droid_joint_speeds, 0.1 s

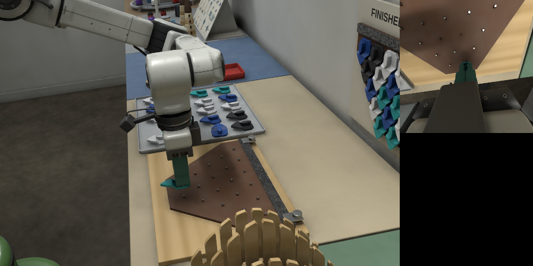R joints -14 64 88 106 -64 -98 -89, 667 -283 869, 0 0 -100, -1 -100 0, 6. Torso joints 436. Base. Camera 627 -957 1334, 11 87 -48, 98 -18 -10

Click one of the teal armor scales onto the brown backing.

[-0.01, -0.06, 0.05, -0.05, 0.07, 0.05, 0.04, 1.00, -0.001, 0.000, 0.000, 0.00]
